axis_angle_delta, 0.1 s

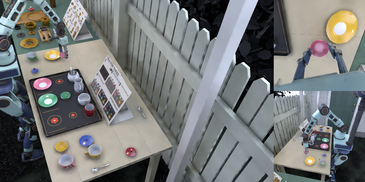R 457 190 74, 1 0 -100, -31 95 0, 68. Base. Camera 126 -1606 1443, 36 61 -70, 90 -44 9

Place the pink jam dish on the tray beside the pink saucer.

position: -2.4 -5.7 0.1; rotation: 0.00 0.10 -1.00 5.0; gripper: 6.3
base: 0.0 0.0 0.0
